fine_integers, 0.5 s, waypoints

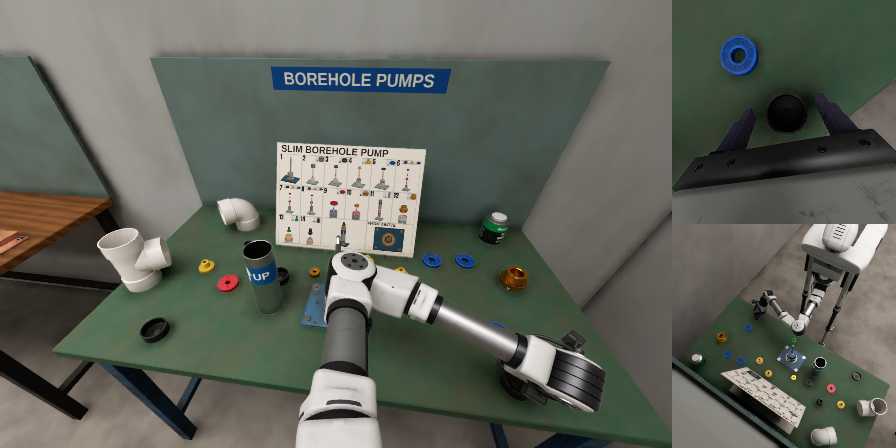R 553 -383 50, 43 -27 -86, -53 -85 0, 84. Base. Head 5 36. Camera 257 8 650, 80 7 -59, 9 -100 0
55346,-38293,5032,27852,-8067,7544,8401,0,0,0,883,6298

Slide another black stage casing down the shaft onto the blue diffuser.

55338,-38158,2693,27802,-8131,7524,8401,-23,13,0,878,6298
